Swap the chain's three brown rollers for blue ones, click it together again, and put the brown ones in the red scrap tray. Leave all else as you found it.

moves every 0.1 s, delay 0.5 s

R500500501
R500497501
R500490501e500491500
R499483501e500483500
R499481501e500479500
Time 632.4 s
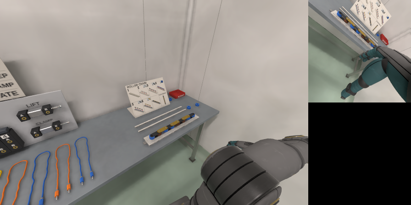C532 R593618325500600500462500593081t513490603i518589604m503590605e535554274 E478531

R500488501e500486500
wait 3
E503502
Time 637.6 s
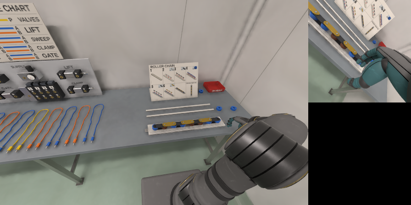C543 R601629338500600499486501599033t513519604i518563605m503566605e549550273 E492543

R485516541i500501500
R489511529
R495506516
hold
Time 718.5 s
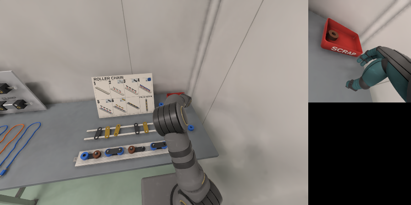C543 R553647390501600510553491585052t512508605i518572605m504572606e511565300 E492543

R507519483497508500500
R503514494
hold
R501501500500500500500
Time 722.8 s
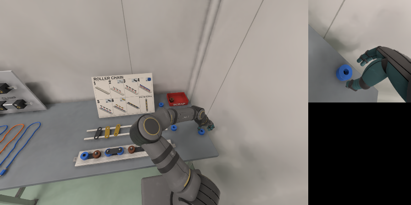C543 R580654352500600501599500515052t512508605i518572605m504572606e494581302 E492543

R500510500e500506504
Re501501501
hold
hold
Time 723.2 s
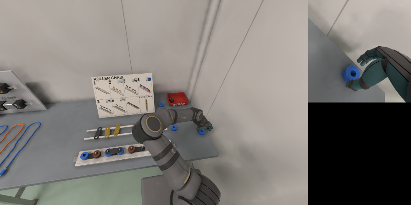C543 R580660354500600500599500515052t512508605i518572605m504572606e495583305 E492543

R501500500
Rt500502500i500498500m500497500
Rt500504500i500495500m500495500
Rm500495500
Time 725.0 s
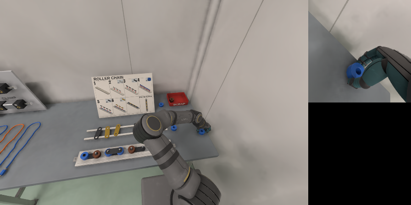C543 R580664354500600501599500515033t513515604i518561605m504560605e495586307 E492543

Re513481498
Re521472497
Re524470496
Re525472496
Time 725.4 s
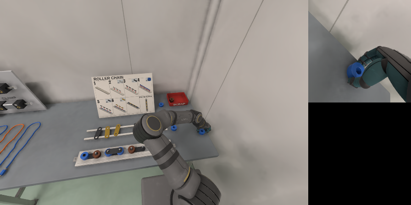C543 R580664354500600501599500515033t513515604i518561605m504560605e495586307 E492543

Re525475496
Re524478495
Re524481495
Re525482495
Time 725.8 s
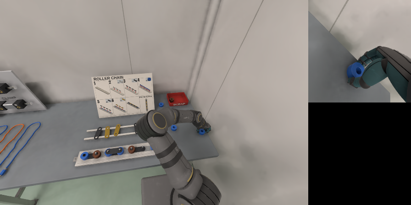C543 R580664354500600500599500515033t513515604i517561605m504560605e499580306 E492543

Re525483495
R500498501e526484495
R501491501e521485491
R500482500e515485486
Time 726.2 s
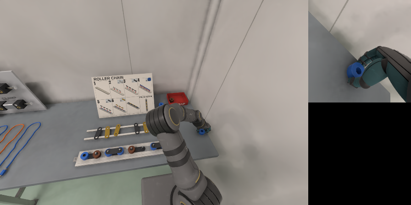C543 R580664354500600501599500515033t513515604i517561605m504560605e508571305 E492543

R497468499e512480475
R491456497
R474459491500495500500
R454471483499489500500
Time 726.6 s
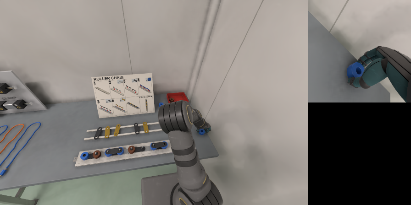C543 R580664354500600500599500515033t513515604i517561605m504560605e517565303 E492543

R438486478499485500500
R432495478499485500500
R429500484499485500500t500514498m500494498
R425501491499484500500
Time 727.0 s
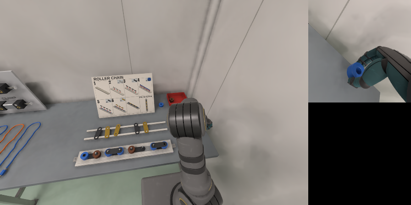C543 R578652354500600501599500515033t513515604i517561605m504560605e522558295 E492543

R422500492499484500500
R420500488499484501500
R421500480499485501500
R423500473499485501500
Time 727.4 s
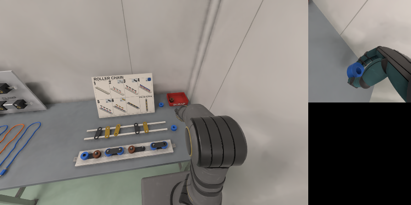C543 R557646347500600501595500532033t513515604i517561605m503560605e528550277 E492543

R427500467500485501500
R433501463499484501500
R442501461499485500500
R451502463499487500500
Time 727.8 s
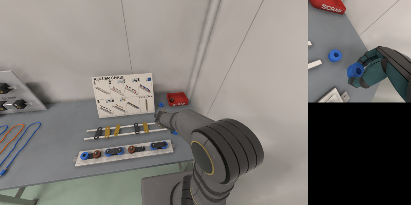C543 R529646343500600500587499550033t512515605i517561605m503560605e531549272 E492543

R462504471499490500500
R472506482499492501500
R483505492
R492503497
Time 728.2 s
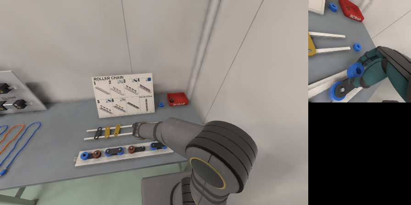C543 R504646331500600501576499565033t512515605i517561605m503560605e529549270 E492543

hold
hold
hold
R495501504500499500500
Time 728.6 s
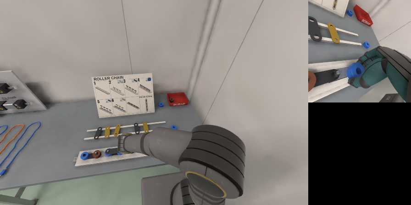C543 R490648322500600501567500574033t512515605i517561605m503560605e524549268 E492543

R489502508
R486506509
R489508507
R494510504
R498510502
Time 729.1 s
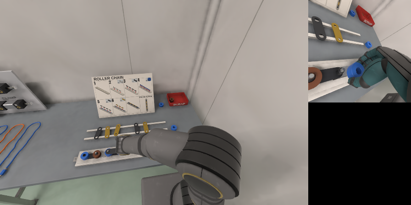C543 R489648321500600500567500574033t512515605i517561605m503560605e524549268 E492543

R500510501
R501509501
R501506501
hold
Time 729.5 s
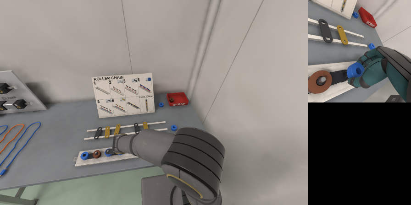C543 R485650324500600500566500575033t512515605i517561605m503560605e518551268 E492543

hold
R501502501t499514497i500492499m500495499
R500502502
hold
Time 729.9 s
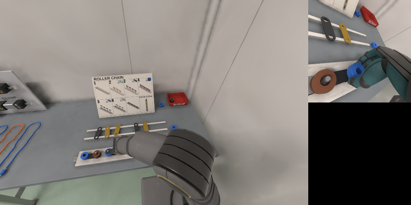C543 R484654324500600500566500575033t512515605i517560605m503560605e514552268 E492543

R499502501
R500502499
hold
R501502498
R502502499
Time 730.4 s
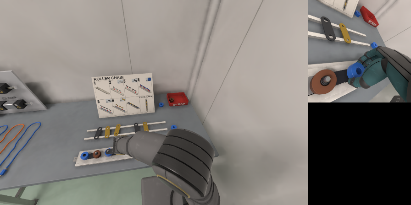C543 R484654324500600500566500575033t511515604i518560605m503560605e513552269 E492543

Rt502514498m501495499
R503502500
R503502501
R502502502
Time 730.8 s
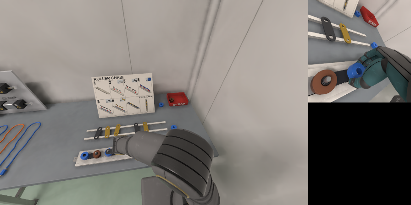C543 R484654324500600501566500575033t511515604i518560605m503560605e513552268 E492543

R501502502
R500502502
R500502501
R499502500
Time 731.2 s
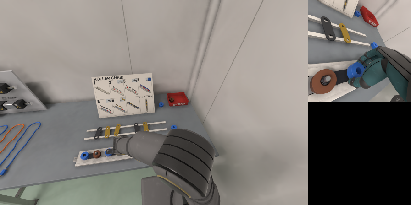C543 R484654324500600501566500575033t512515604i518560605m504560605e514552268 E492543

hold
R500502499
hold
R501502500
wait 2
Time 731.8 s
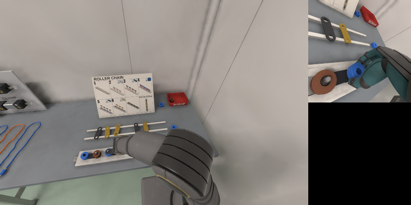C543 R484654324500600501566500575033t511515604i518560605m504560605e513552268 E492543

R501502502
R501502503t502515497
R500502502
R499502501
R499502499
R500502498
R501502498
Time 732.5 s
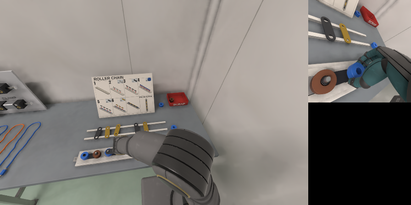C543 R484654324500600501566500575033t511515604i518560605m504560605e514552268 E492543

R502502498
R503502499
R503502501
R503502502
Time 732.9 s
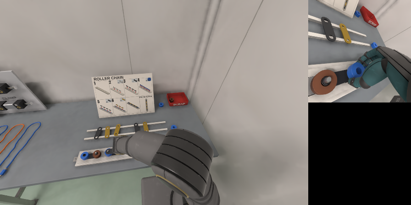C543 R484654324500600501566500575033t512515604i518560605m504560605e513552268 E492543

R502502503
R501502503
R500502503
R499502501
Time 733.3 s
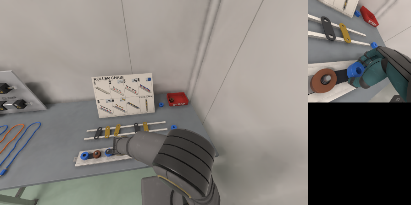C543 R484654324500600501566500575033t513515604i518561605m504560605e514552268 E492543

R499502500
R499502498
hold
R500501499
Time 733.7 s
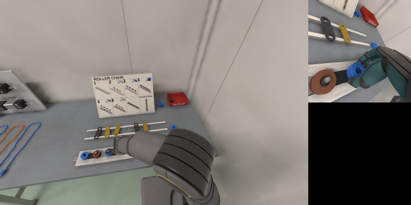C543 R484654324500600500566500575033t513515604i518560605m504560605e514552269 E492543

R501501500
hold
hold
R501501502
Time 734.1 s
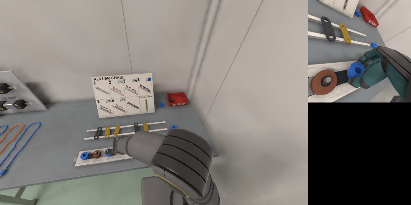C543 R484654324500600500566500575033t512515604i518561605m504560605e513552268 E492543

R500501503
R499501502
R498500500
R498500498
R499500497t503514498
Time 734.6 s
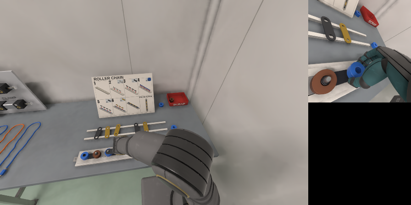C543 R484654324500600500566500575033t512515604i518561605m504560605e513552268 E492543

R501500497
R503500497
R504500499t502512498i499489498
R504500501
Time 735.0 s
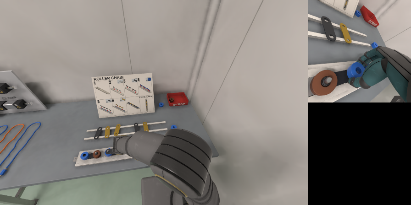C543 R484654324500600500566500575033t512515604i518561605m504561605e513553268 E492543

R503500503
R501500504
R499499504t499514498i500491498
R498499503
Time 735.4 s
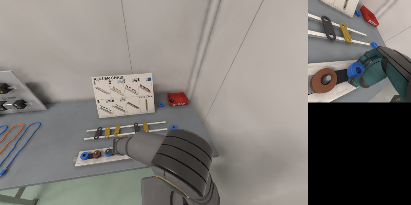C543 R484654323500600500566500575033t514516604i518562605m504561606e514552268 E492543

R498500501
R498500500
R498500498
R499500498
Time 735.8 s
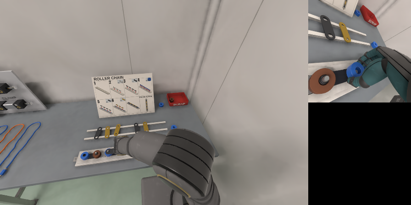C543 R485654324500600500566500575033t514515605i517561605m504560606e514552269 E492543

R501500499
R502500500t503513497
hold
hold
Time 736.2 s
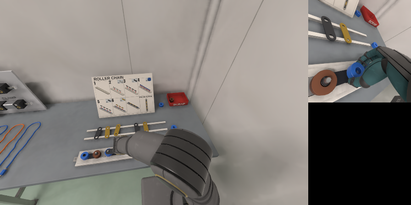C543 R484654324500600500566500575033t512515605i518561605m504560606e513553268 E492543

hold
R501504501
R501508501e491503497
R501511500
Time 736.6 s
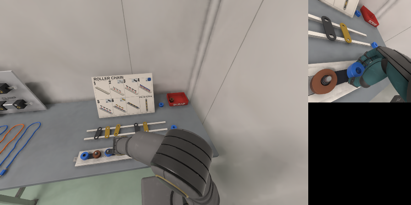C543 R484654324500600500566500575033t512516605i518561605m504561606e513552268 E492543

R501512500
R500507501
R500503501
hold
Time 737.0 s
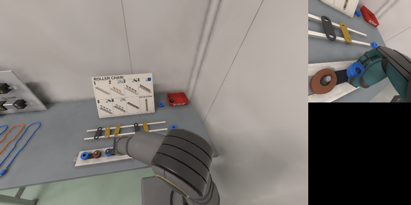C543 R484655324500600500566500575033t513515604i518561605m504560605e512553268 E492543

hold
Rt500507499i500495499m500497499
Rt500499500i500499500m500499500
Ri500501500m500501500
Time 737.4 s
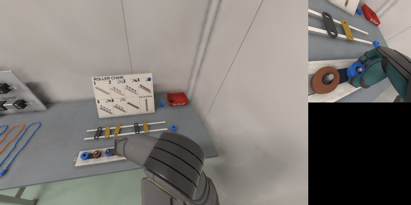C543 R484658324500600500566500575033t513516604i518561605m504561606e509554268 E492543

Rt500498500i500502500m500502500
Rt501498500i500502500m500502500
Rt501497500i500503500m500503500
Rt500492500i500508500m500509499
Rt500494500
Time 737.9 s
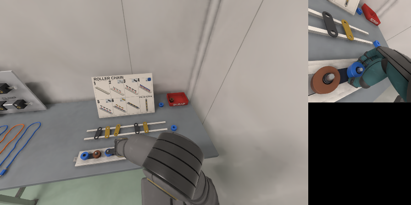C543 R484658324500600500566500575035t512514604i518562605m503562606e509554268 E492543

hold
Rt500499500m500502500
hold
hold
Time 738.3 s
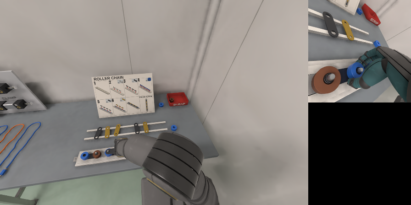C543 R484658324500600500566500575040t513512604i518565605m503564606e509554268 E492543

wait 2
R501491500
R499480500500499500500
R490470499500494500500
R480468498500487500500
R467480497500477500500
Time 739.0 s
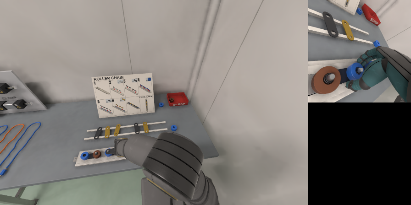C543 R484658324500600500566500575052t513507604i518571605m503572605e510554268 E492543

R461497496500471500500
R467515497500477500500
R481526498
R493527500
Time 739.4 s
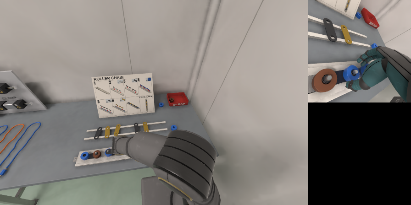C543 R481650323500600500561500579052t512507604i518571605m503572605e516551267 E492543

R499523500
R500513500
R501506500
hold
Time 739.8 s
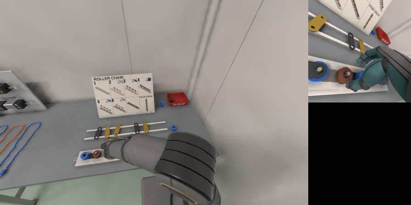C543 R469652322500600500537500593052t512507604i518571605m503572605e512553266 E492543

hold
hold
Rt500506500i499495500m500495500
hold
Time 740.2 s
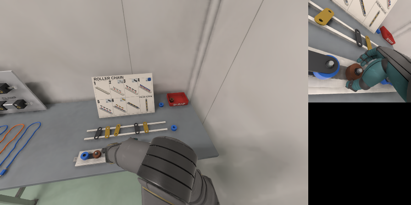C543 R469658322500600500537500593052t512507604i518571605m503572605e507555266 E492543

Rm500495500
Rt500504500i500495500m500495500
Rt500504500i500495500m500495500
Rt500504500i500495500m500495500
Rt500499500i500495500m500495500
Ri500499500m500495500
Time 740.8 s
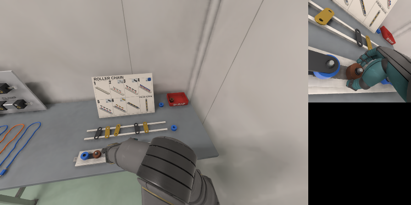C543 R469658322500600500537500593044t513511604i517567605m503568605e507555266 E492543

Rt500503500i500498500m500499500
Rt501510499i500496499m500500499
Rt501515498i500493499m500499499
Rt501511498i500494499
